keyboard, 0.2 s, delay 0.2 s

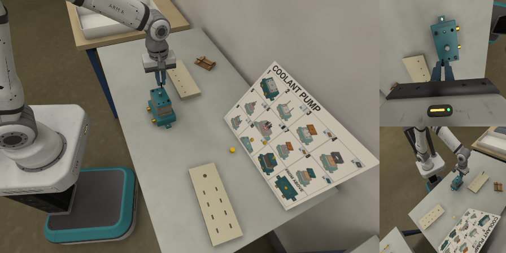R -82 543 575, 0 100 0, -95 1 -31, 8. Base. Camera 693, 5 83 56, 100 -5 0

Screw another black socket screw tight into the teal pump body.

> f5 x8
